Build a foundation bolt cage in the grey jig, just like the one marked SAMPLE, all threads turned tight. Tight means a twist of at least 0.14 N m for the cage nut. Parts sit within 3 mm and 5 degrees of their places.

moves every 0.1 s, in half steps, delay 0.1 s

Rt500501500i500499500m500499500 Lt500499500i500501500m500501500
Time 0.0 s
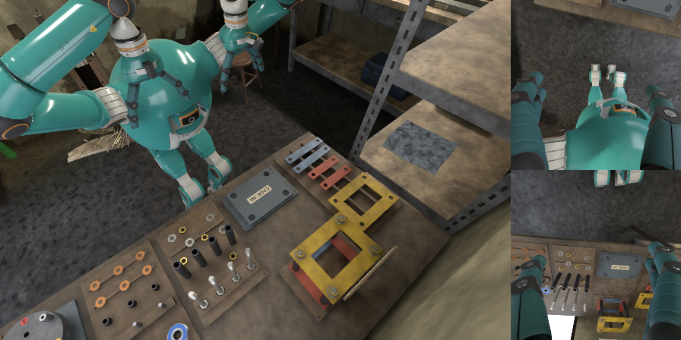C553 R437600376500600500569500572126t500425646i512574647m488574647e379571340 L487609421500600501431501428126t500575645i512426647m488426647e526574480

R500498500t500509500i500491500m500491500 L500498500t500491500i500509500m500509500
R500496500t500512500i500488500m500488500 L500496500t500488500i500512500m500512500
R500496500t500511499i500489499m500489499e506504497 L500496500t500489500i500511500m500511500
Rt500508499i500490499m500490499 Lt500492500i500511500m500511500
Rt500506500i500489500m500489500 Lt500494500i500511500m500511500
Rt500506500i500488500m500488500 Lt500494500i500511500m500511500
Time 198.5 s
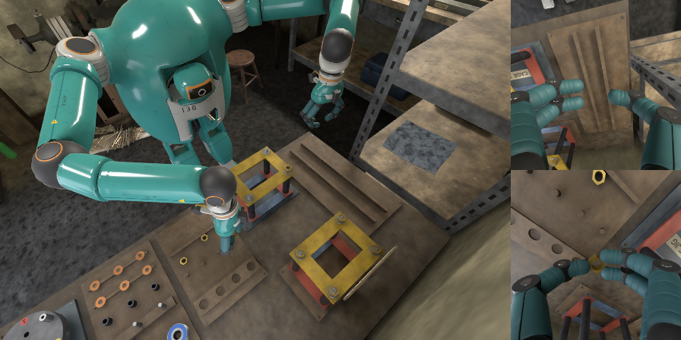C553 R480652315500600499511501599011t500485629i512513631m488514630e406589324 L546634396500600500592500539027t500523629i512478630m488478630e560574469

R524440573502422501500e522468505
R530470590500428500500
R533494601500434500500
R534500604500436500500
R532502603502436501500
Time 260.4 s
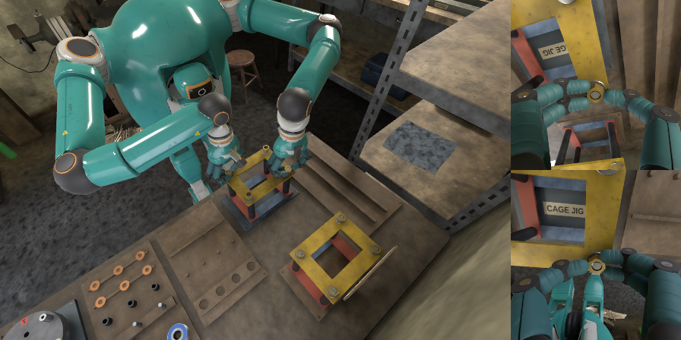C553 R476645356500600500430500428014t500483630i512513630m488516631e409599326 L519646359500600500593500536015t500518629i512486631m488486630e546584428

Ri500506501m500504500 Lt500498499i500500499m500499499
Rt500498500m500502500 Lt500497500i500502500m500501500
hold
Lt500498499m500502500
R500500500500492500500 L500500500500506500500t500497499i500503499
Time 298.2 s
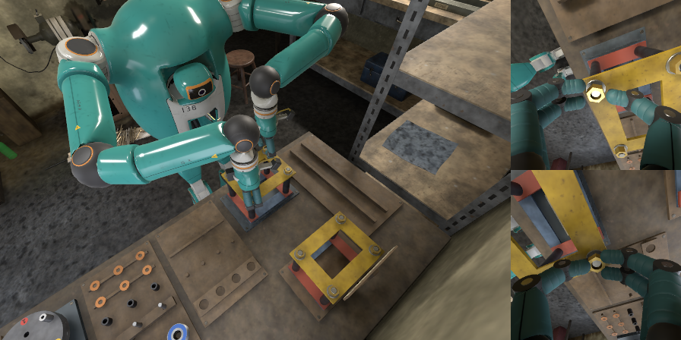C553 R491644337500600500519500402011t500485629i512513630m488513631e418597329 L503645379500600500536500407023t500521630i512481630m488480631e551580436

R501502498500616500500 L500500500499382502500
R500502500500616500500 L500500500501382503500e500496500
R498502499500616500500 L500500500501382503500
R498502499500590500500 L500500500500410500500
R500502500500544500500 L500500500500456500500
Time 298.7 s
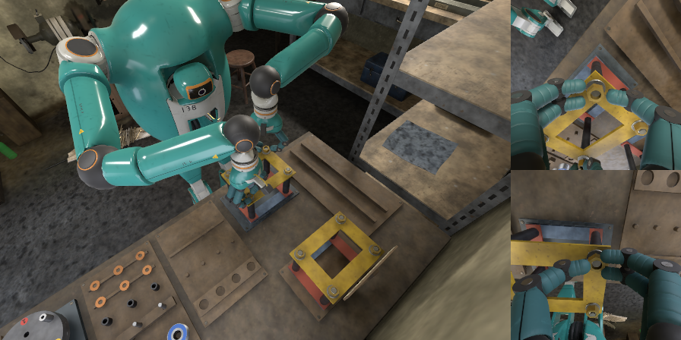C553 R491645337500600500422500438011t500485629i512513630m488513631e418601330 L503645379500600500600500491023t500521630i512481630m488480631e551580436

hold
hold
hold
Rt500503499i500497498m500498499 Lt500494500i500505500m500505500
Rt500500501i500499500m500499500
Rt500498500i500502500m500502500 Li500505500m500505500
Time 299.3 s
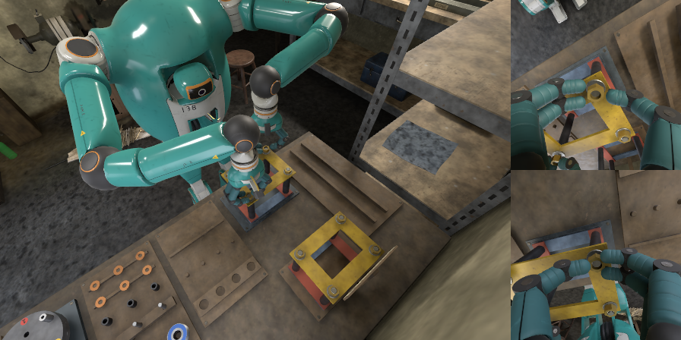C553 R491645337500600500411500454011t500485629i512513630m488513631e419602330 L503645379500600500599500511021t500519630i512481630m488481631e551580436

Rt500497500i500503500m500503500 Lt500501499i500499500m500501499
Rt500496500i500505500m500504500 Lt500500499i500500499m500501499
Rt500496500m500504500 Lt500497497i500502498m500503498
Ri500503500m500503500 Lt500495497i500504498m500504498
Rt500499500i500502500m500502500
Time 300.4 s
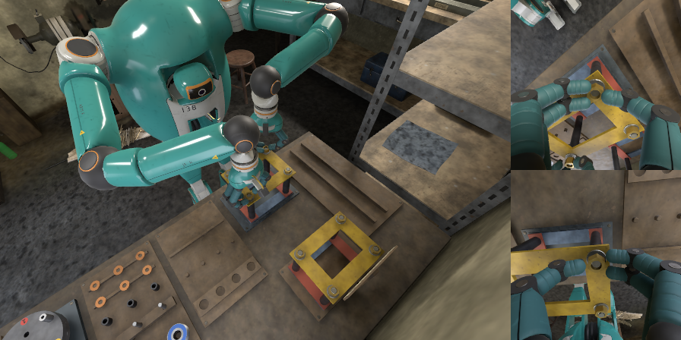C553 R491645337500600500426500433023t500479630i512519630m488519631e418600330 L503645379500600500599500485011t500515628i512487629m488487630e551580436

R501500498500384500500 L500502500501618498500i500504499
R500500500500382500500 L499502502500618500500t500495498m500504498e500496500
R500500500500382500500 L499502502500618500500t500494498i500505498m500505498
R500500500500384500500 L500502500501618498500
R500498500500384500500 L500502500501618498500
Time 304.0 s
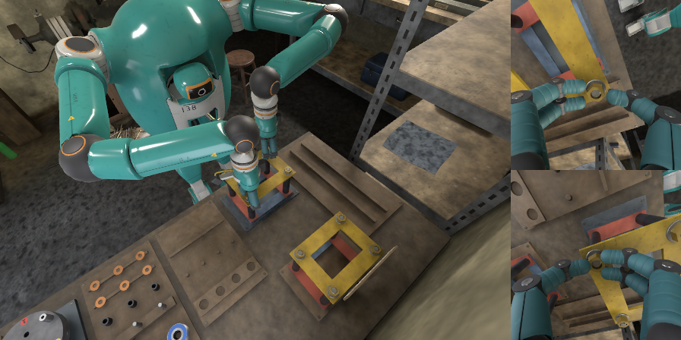C553 R491645337500600500476500597011t500485629i512514630m488513630e417590328 L503645379500600500472500596023t500521630i512481631m488481630e551581436

R500502500500616500500 L500500500499384502500
R500502500500616500500e500502500 L500500500500384500500
R500502500500616500500 L500500500500384500500
R500502500500618500500 L500500500499386502500
R500502500500618500500 L500500500499386502500
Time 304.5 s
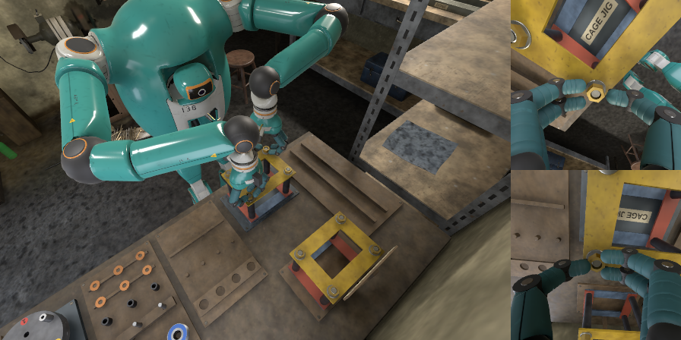C553 R491645336500600500575500566011t500485629i512514630m488513630e417592328 L503645379500600500402500520023t500521630i512481631m488481630e551580436

R502502501500616500500 L500500500500384500500
R502502501500616500500 L500500500500384500500e498494499
R500502500500616500500 L501500498499386502500
R500502500500616500500e502504501 L501500498499386502500
R501502498500618500500 L500502500499384502500
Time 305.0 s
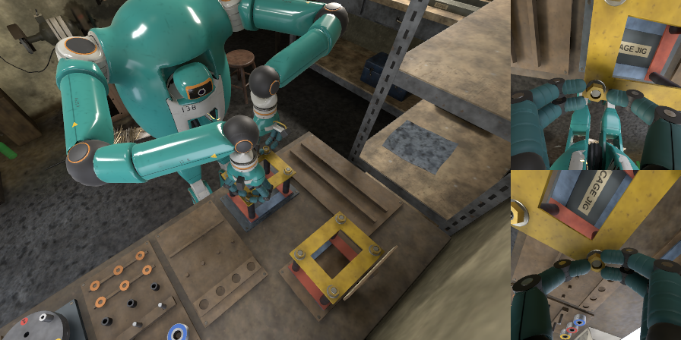C553 R491645337500600500593500463011t500485629i512513630m488513630e417595329 L503645379500600500436500423023t500521630i512481631m488481630e551580436

R501502498500618500500 L500500500500384500500
R500502500500616500500 L500500500502384501500
R500502500500616500500 L500500500499386502500
R501502498500618500500e501508503 L502500501499386502500e500494500
R501502498500618500500 L502500501500384500500
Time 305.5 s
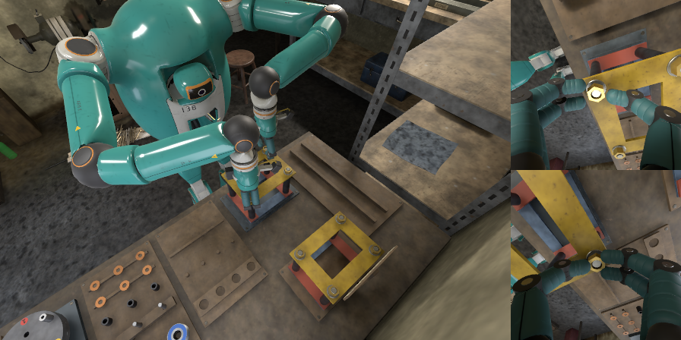C553 R491645337500600500508500400011t500485629i512513630m488513630e418597329 L503645379500600500539500408023t500521630i512481631m488481630e551581436

R501502498500616500500 L501500498500384500500
R500502500500616500500 L498500499499386502500
R500502500500618500500e501512503 L500500500499386502500
R498502499500590500500 L500500500500410500500
R501502498501544498500 L500500500502456501500
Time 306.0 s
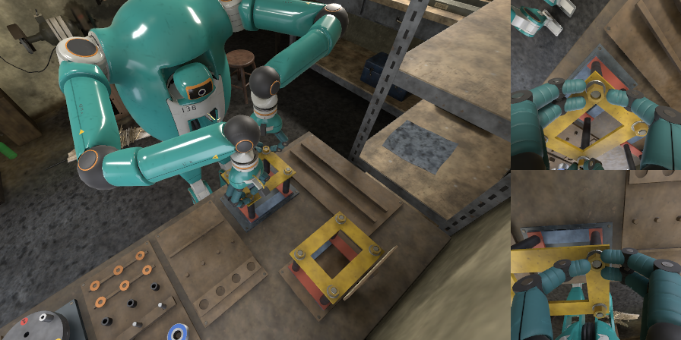C553 R491645337500600500416500446011t500485629i512513630m488513630e418600330 L503645379500600500599500489023t500521630i512481631m488481630e551580436

hold
hold
Rt500504498i500496498m500496498 Lt500495500i500504500m500504500
Rt500501499i500499499m500498499 Lt500494500i500505500m500505500
Rt500499500i500501500m500501500 Li500505500m500505500
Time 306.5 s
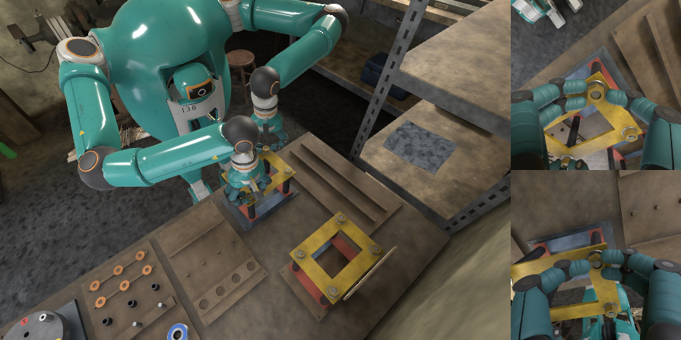C553 R491645337500600500411500455011t500485629i512513630m488513630e418601330 L503645379500600501600500500019t500518630i512483631m488483630e551581436

R498502499t500498500i500502500m500502500 Lt500501500i500501500m500499500
Rt500497500i500504500m500504500 Lt500500498i500501499m500500499
Rt500496500i500505500m500505500 Lt500497497i500502498m500502498
Rt500496500 Lt500496497i500503498m500504498
Rt500498500m500503500 Lt500497499i500502499m500503499
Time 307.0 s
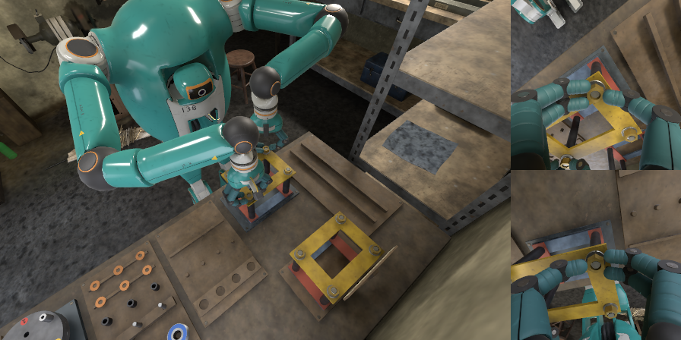C553 R491645336500600500411500455020t500481629i512518630m488517630e418601330 L503645379500600501600500500013t500516628i512486630m488485629e551581436

hold
Lt500497500i500502500m500503500
R500500500500492500500 L500502500500508500500t500497499
R500500500500452500500 L500502500500548500500t500496499
R500500500500408500500 L500502500500590500500i500503499m500504498
R500500500499388502500 L500502500500612500500t500495498
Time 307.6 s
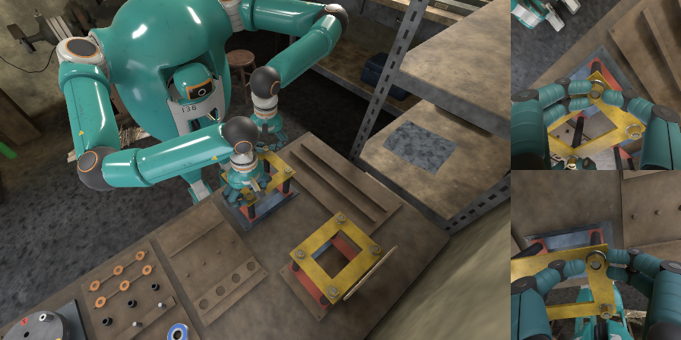C553 R491645337500600500419500442023t500479629i512519630m488519630e418601330 L503645379500600501599500485011t500515629i512487630m488486630e551581436

R500500500500386500500 L500502500501616498500i500504498m500505497e498494499
R500500500500386500500 L500502500499616497500t500494497
R500500500500384500500 L500502500500614500500
R502500501500384500500e500484496 L499502502500614500500m500506498
R503500499500384500500 L500502500501616498500
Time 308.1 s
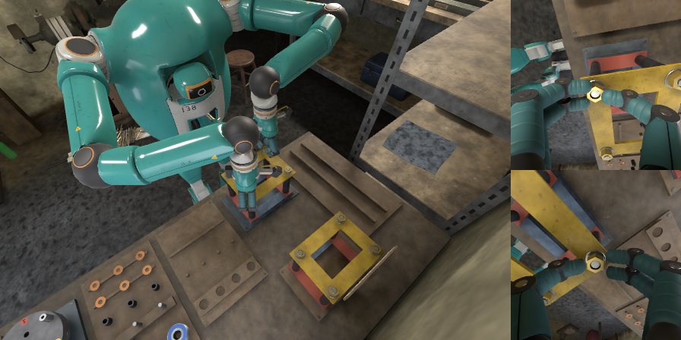C553 R491645337500600500512500401023t500479629i512519630m488519630e418598329 L503645379500600500534500406011t500515629i512487630m488486630e550580436

R500498500500384500500 L500502500501616498500
R498500499500386500500 L500502500500614500500
R500500500500386500500 L501502503500614500500
R500500500500384500500 L502502501498616499500e502494501
R500500500500384500500e499486497 L500502500498616499500
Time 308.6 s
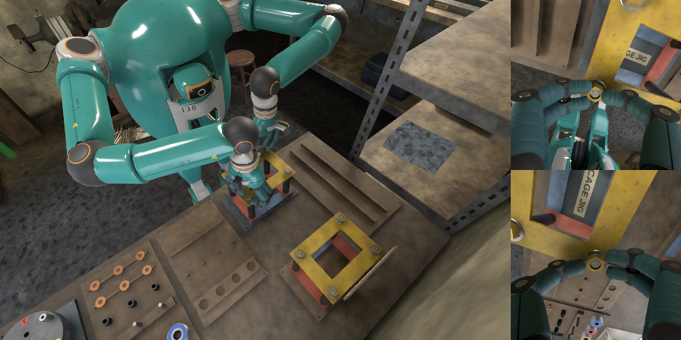C553 R491645337500600500594500465023t500479629i512519630m488519630e417595328 L503645379500600500433500426011t500515629i512487630m488486630e551581436

R500500500500384500500 L500502500501616498500
R502498501500384500500 L502502501501616498500
R500502500500386500500 L502502501500614500500
R500500500500386500500 L502502501500614500500
R500500500500384500500 L500502500501616498500
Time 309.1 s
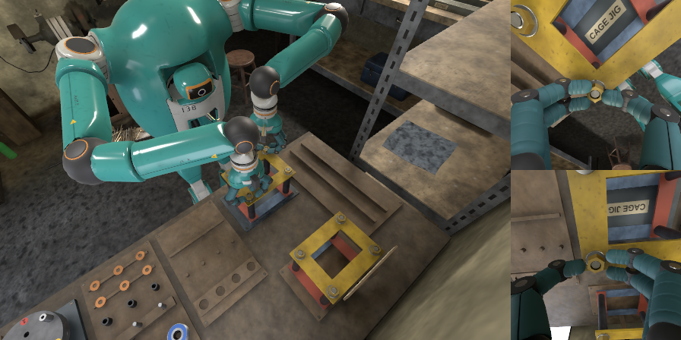C553 R491645337500600500574500567023t500479629i512519630m488519630e417592328 L503645379500600500403500525011t500515629i512487630m488486630e551580436

R501500498500384500500e501488498 L500502500501616498500
R501500498500384500500 L503502499500614500500
R500498500500384500500 L503502499500614500500
R500500500500384500500 L500502500500616500500e500496500
R500500500500386500500 L500502500500616500500
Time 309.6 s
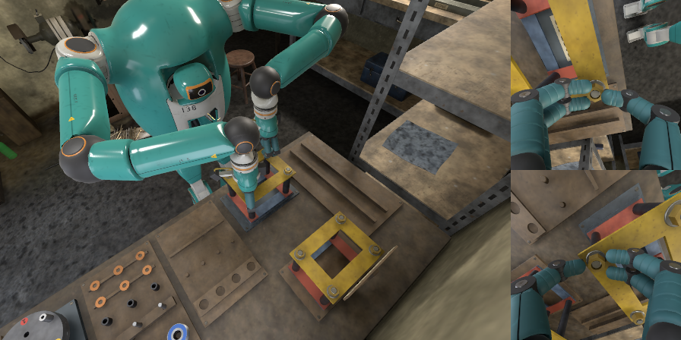C553 R491645337500600500475500597023t500479629i512519630m488519630e417590328 L503645379500600500477500597011t500515629i512487630m488486630e551581436

R500500500500394500500t500506500i500496500m500496500 L501502498500608500500t500496499i500503499m500504498
R502500501498432499500m500495500 L501502498500566500500t500499499i500501499m500502499
Rt500505500i500496500 L500502500500524500500t500501500i500499500m500499500
R500500500500496500500t500499500i500496500m500495500 Lt500502500i500498500m500498500
Rt500500499i500499500m500500499 Lt500504500i500496500m500496500
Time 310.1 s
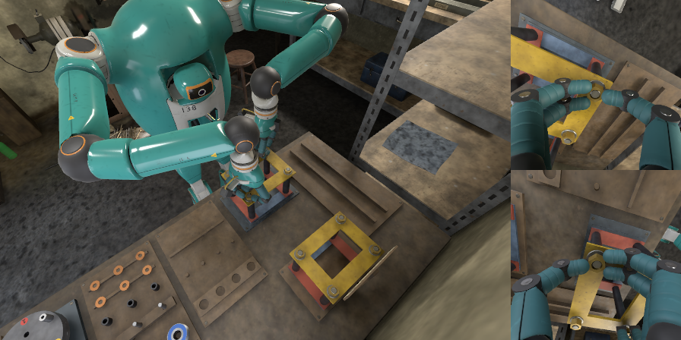C553 R491645336500600500416500555015t500484630i512516630m488515630e417590328 L503646379499600500549500587012t500516628i512487630m488486630e551580436

Rt500502498i500499499m500499499 Lt500504500i500495500m500495500
Rt500506497i500498498m500498498
Ri500497498m500497498 Li500497500
R500500500500508500500t500505498i500496499m500495499 L500500500500492500500t500501501i500498501
R500500500500548500500t500505498e500496500 L500500500500450500500
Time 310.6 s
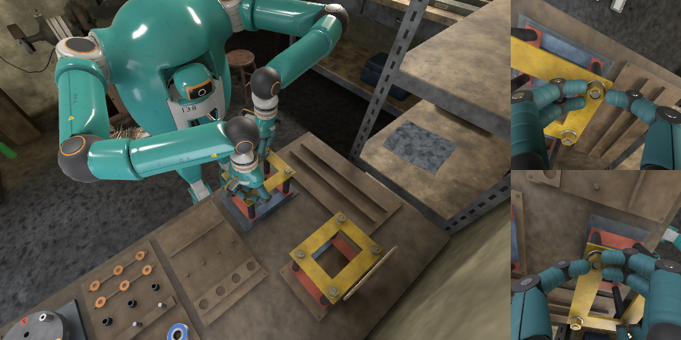C553 R491645336500600500416500555012t500485628i512514629m488514630e417590328 L503646379499600500549500587021t500520628i512482630m488481630e551581436

R500500500500592500500 L500500500500408500500
R500502500500612500500i500496499m500495498 L500500500500388500500
R499502502500614500500t500506497i500495498 L500500500499384502500
R500502500500616500500 L500500500499384502500e500496500
R500502500500616500500 L500500500500384500500
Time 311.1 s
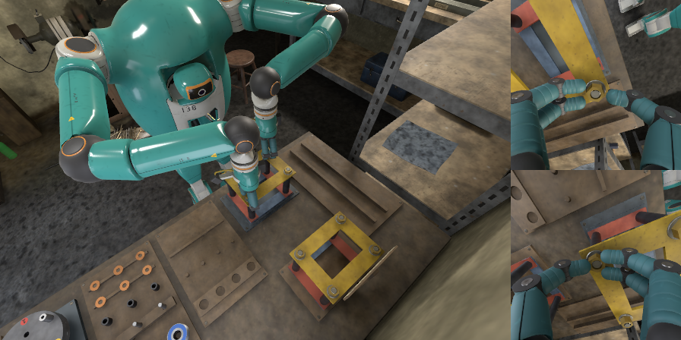C553 R491645336500600500480500598011t500485629i512513630m488514630e417591328 L503646379500600500472500596023t500521629i512481631m488481630e551581436

R500502500500616500500e500502500 L500500500500382500500
R500502500500616500500 L500500500499382502500
R500502500500616500500 L501500498499384502500
R502502501500614500500 L501500498500384500500
R502502501500614500500 L500500500500384500500
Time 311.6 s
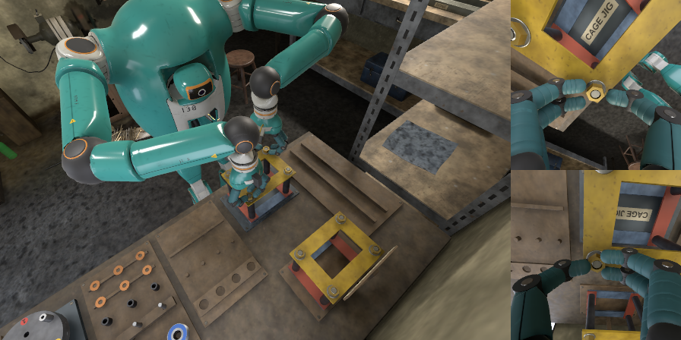C553 R491645336500600500578500563011t500485629i512513630m488514630e417592328 L503646379500600500402500518023t500521629i512481631m488481630e551581436

R501502498500616500500e499504502 L500500500499384502500
R501502498500616500500 L500500500499384502500
R500502500500616500500 L500500500500384500500e498494499
R500502500500616500500 L500502500500384500500
R501502498500614500500 L501500498499382502500
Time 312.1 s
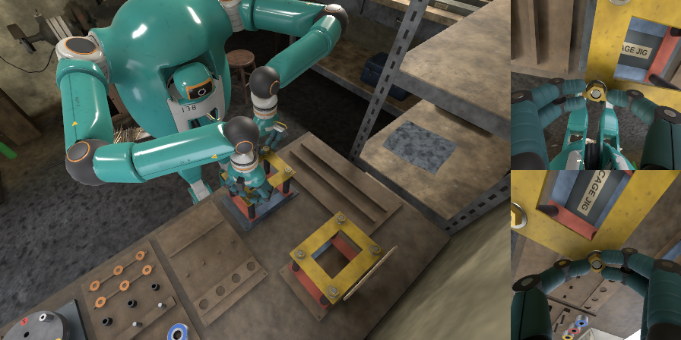C553 R491645337500600500592500460011t500485629i512513630m488514630e417594328 L503646379500600500439500421023t500521629i512481631m488481630e551581436

R501502498500614500500 L500502500499382502500
R500502500500616500500 L500500500502384501500
R500502500500616500500e502508501 L500500500502384501500
R501502498500616500500 L501500498500384500500e500494500
R501502498500616500500 L500500500499384502500
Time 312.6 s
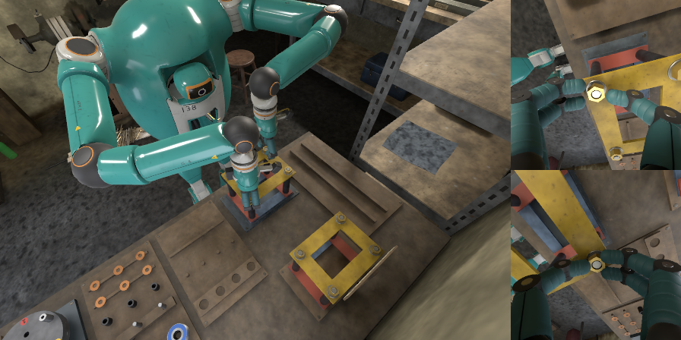C553 R491645337500600500508500400011t500485629i512513630m488514630e418597329 L503646379500600501543500410023t500521629i512481631m488481630e550581436

R500502500500616500500 L500500500499384502500
R498502499500616500500 L500502500500384500500
R499502497500606500500 L500500500500392500500
R498502499502566501500 L500500500500432500500
R500502500500524500500 L500500500500476500500
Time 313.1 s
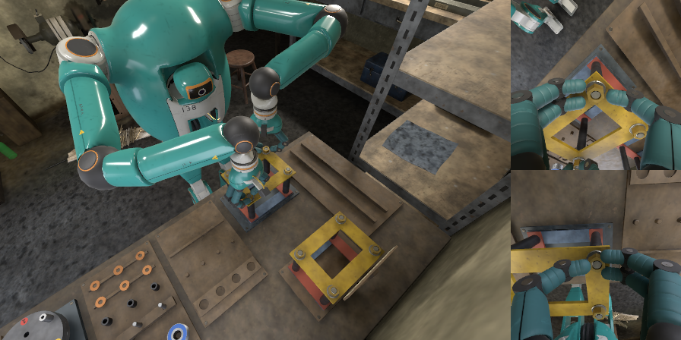C553 R491645337500600500416500445011t500485629i512513630m488514630e418601330 L503646379500600500600500495023t500521629i512481631m488481630e550581436

R500502500500504500500t500505498m500494497
hold
Rt500504499i500496499m500496498 Lt500495500i500504500m500504500
Rt500502499i500499499m500499499 Lt500494500i500505500m500505500
Rt500499500i500501500m500501500 Li500505500
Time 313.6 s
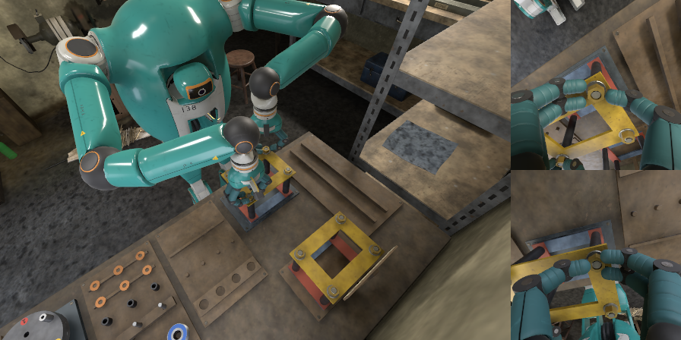C553 R491645337500600500411500455011t500485629i512513630m488514630e418602330 L503646379500600500600500506019t500518630i512483631m488482630e550581436

Rt500498500i500502500m500502500 Lt500501500i500504500m500505500
Rt500497500i500504500m500504500 Lt500500498i500501499m500500499
Rt500496500i500505500m500505500 L500500500t500497497i500502498m500501498
Lt500494497i500503498m500502498
Lt500495498m500503499
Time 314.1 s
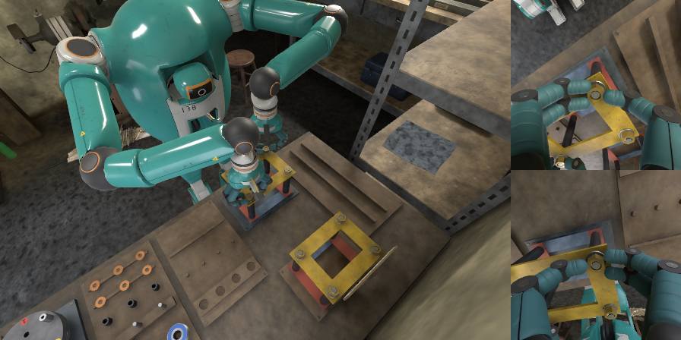C553 R491646337500600500411500454020t500481629i512518630m488518630e418602330 L503646379500600500600500506013t500516628i512487630m488486629e550581436

Rt500499500 Lt500495499i500504499m500505499
hold
R500500500500492500500e497492496 L500500500500506500500i500505498
R500500500500452500500 L500500500500544500500t500495498m500505498
R500500500500408500500 L500502500500584500500t500494498m500506498
R500500500500388500500 L500502500500602500500e499494497
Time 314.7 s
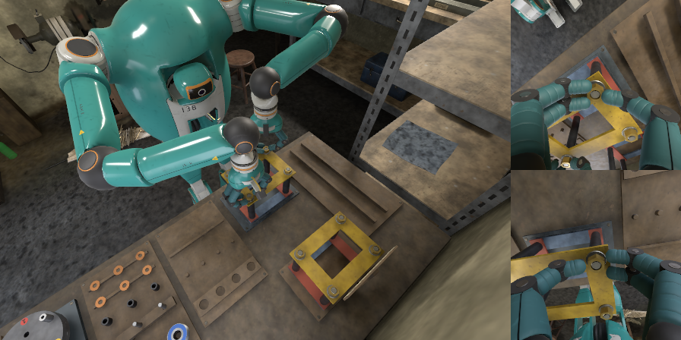C553 R491646337500600500419500441022t500480629i512519630m488519630e418601330 L503646379500600500600500492011t500515629i512487630m488486630e551581436

R500500500500386500500 L500502500501606498500
R501500498500384500500 L500502500501606498500
R501498498500384500500 L500502500501606498500
R500500500500384500500e497482496 L500502500500606500500
R500500500500384500500 L499502502500606500500
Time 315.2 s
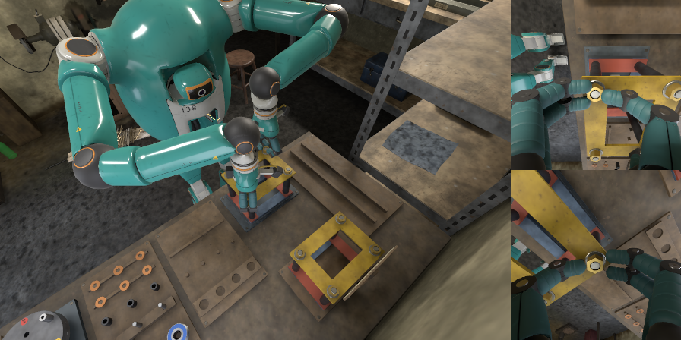C553 R491646336500600500513500401022t500480629i512519630m488519630e418598329 L503646379500600500548500412011t500515629i512487630m488486630e551581436

R500500500500384500500 L499502502501606498500
R500502500500386500500 L500502500501606498500
R500500500500384500500 L500502500500606500500
R500498500500384500500 L502502501500606500500
R500498500500384500500 L502502501499606497500e499494502
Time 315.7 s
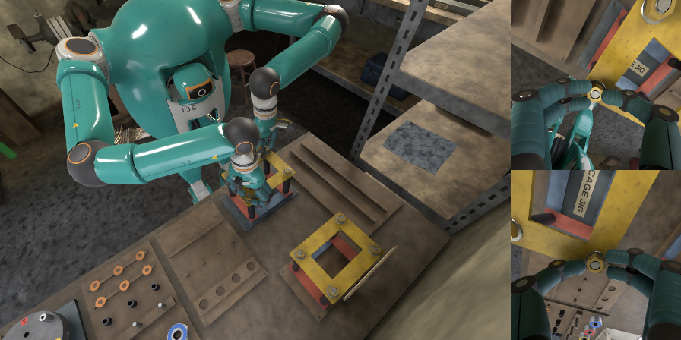C553 R491646336500600500594500466022t500480629i512519630m488519630e417595328 L503646379500600500452500412011t500515629i512487630m488487630e551581436

R500500500500384500500 L500502500499606497500
R500500500500384500500 L500502500500606500500
R500502500500384500500e499488497 L502502501500606500500
R500500500500384500500 L502502501500606500500
R500500500500386500500 L500502500501606498500t500495498m500506496
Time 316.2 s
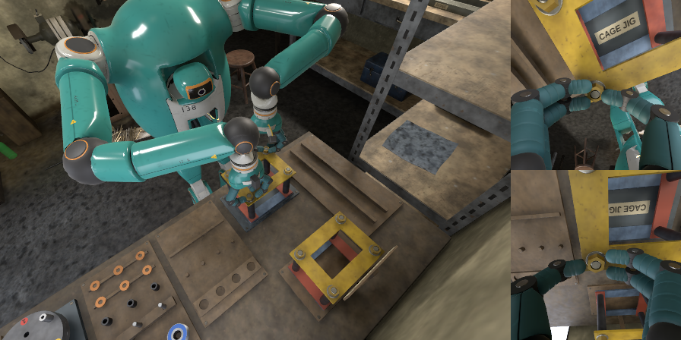C553 R491646337500600500573500568022t500480629i512519630m488519630e417592328 L503646379500600500400500493011t500515629i512487630m488487631e551580436

R500500500500386500500 L500502500501606498500
R501500498500384500500 L502502501500606500500
R500500500500384500500 L502502501500606500500
R502500501500384500500 L500502500500606500500e500494500
R500500500498384499500 L501502498500606500500
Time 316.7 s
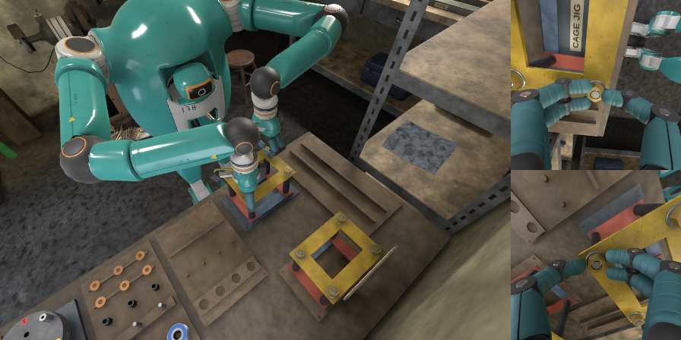C553 R491646337500600500473500596022t500480629i512519630m488519630e417591328 L503646379500600500440500580011t500515629i512488630m488487630e551581436

R500500500498392499500t500505500i500496500m500496500e501488498 L501502498501598498500t500496498i500504498m500505497
R500500500500432500500m500495500 L500502500501560498500t500499499i500501499m500502499
Rt500505500i500496500 L500502500500522500500t500501500i500499500m500499500
Rt500499500i500496500m500495500 Lt500502500i500498500m500497500
Rt500500499i500499500m500500499 Lt500503500i500496500m500496500
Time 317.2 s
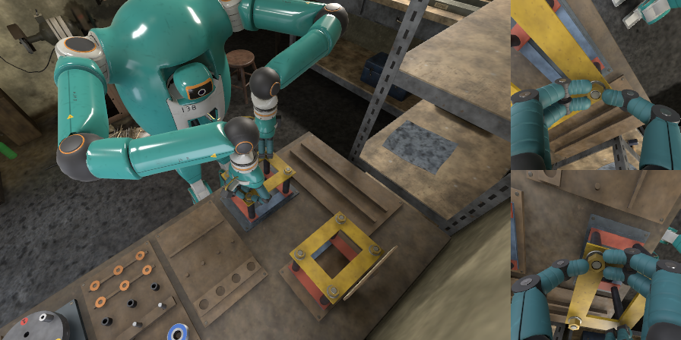C553 R491645336500600500415500553015t500484630i512515630m488515630e417589328 L503646379500600500504500600012t500516629i512487630m488487630e551580436

Rt500502498i500499499m500499499 Lt500504500i500495500m500495500
Rt500506497i500498498m500498498 Lt500504500
Rt500504498 Lt500502500i500497500
Ri500498500m500497499
Rt500503499
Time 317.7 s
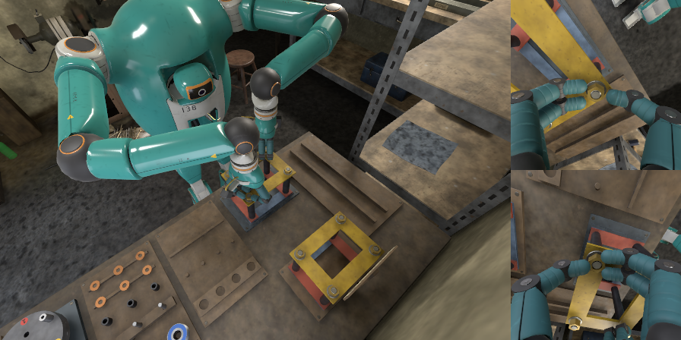C553 R491645336500600500416500554012t500485628i512514629m488514630e417589328 L503646379500600500503500600022t500521629i512482630m488481630e551580436

R500500500500506500500 L500500500500492500500
R500502500500538500500i500497499m500497499 L500500500500452500500
R500502500500574500500t500504499 L500500500500408500500i500499500
R500502500500590500500 L500500500499390502500
R500502500500592500500i500497499m500496499 L500500500499386502500
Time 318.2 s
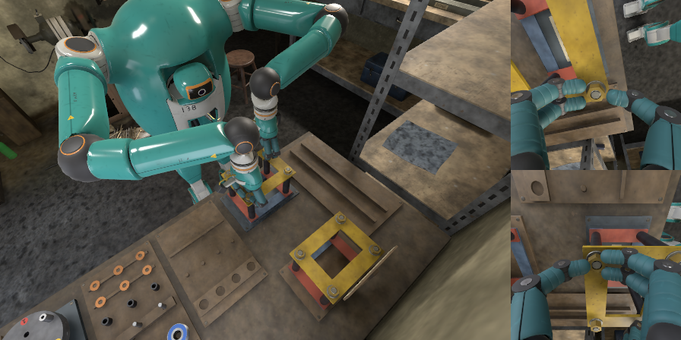C553 R491645336500600500441500581012t500485629i512513630m488514630e417590328 L503646379500600500458500591023t500521629i512481630m488481630e551581436

R500502500500592500500t500505498i500496499 L500500500500384500500
R500502500500592500500i500495498m500495498e502500501 L500500500500384500500e499496497
R500502500500592500500 L500500500499386502500
R500502500500594500500 L502500501499386502500
R502502501500594500500i500496498 L500500500500384500500
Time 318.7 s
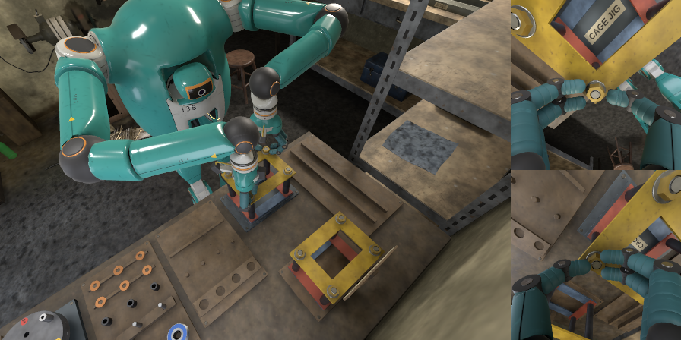C553 R491645336500600500524500597011t500485629i512513630m488513630e417591328 L503646379500600499400500506023t500521629i512480630m488481630e551581436

R500502500500592500500 L501500498500384500500
R500502500500592500500 L501500498499384502500e499496497
R500502500500592500500e500502500 L500500500499384502500
R500502500500592500500 L500500500500386500500
R501502498500594500500 L500500500500386500500
